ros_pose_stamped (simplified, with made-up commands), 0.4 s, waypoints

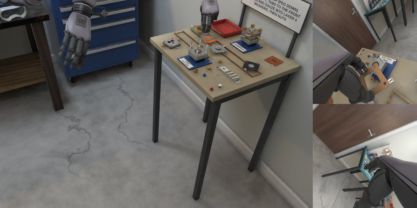R 338 -368 261, -13 -48 -87, 90 -42 10, 96, tips 15 -12 123, 26 105 124, 5 106 125, -16 106 122, -40 102 103. L 338 332 139, 0 2 -100, -76 65 1, 52, tips 15 -14 124, 24 -81 125, 5 -83 125, -12 -43 55, -28 -40 51. Base. Camera 1108 -761 797, -52 53 -66, 70 72 3
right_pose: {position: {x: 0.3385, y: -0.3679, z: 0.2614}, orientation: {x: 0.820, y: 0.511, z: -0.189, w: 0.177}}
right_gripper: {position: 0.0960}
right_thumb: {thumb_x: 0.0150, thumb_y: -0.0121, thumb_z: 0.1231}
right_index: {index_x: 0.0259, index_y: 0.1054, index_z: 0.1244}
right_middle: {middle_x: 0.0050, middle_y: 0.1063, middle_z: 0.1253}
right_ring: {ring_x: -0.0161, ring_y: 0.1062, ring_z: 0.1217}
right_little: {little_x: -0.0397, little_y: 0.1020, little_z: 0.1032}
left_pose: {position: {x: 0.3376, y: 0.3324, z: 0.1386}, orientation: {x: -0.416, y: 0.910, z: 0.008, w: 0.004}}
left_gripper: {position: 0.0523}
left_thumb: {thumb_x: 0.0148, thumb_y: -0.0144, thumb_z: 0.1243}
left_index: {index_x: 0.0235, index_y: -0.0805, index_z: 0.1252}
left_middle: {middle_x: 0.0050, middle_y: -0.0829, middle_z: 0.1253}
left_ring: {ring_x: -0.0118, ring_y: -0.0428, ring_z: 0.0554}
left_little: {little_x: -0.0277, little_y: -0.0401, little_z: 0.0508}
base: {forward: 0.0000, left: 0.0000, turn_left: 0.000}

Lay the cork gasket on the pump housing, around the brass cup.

right_pose: {position: {x: 0.3388, y: -0.3682, z: 0.2616}, orientation: {x: 0.820, y: 0.511, z: -0.188, w: 0.176}}
left_pose: {position: {x: 0.3882, y: 0.2617, z: 0.1197}, orientation: {x: -0.606, y: 0.795, z: -0.007, w: 0.004}}
left_gripper: {position: 0.0376}
left_thumb: {thumb_x: 0.0162, thumb_y: -0.0287, thumb_z: 0.1222}
left_index: {index_x: 0.0235, index_y: -0.0751, index_z: 0.1246}
left_middle: {middle_x: 0.0050, middle_y: -0.0738, middle_z: 0.1234}
left_ring: {ring_x: -0.0117, ring_y: -0.0429, ring_z: 0.0553}
left_little: {little_x: -0.0274, little_y: -0.0398, little_z: 0.0512}
base: {forward: 0.0000, left: -0.0001, turn_left: 0.000}
